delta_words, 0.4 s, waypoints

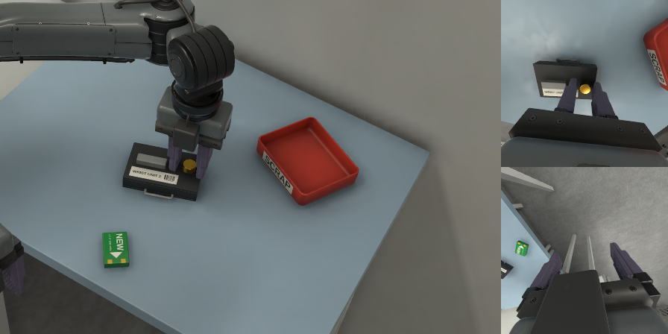R -193 827 466, 0 100 0, -65 0 -76, 94. L 34 932 790, 0 100 0, 96 0 -26, 30. Base. Camera 975, 10 76 64, 99 -13 0

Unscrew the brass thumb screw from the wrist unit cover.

R right 0 L right 1 up 1 cw 50
